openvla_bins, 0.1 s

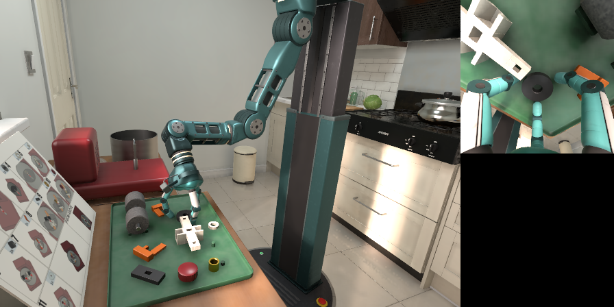R -132 179 804, -4 95 30, -57 -27 78, 68, tips 0 -42 152, 36 21 152, -36 21 152. Base. Camera 445, 4 -95 -31

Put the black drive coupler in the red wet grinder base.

128 128 128 128 128 128 102 128 129 128 127 128 128 129 128 128 128 128 128
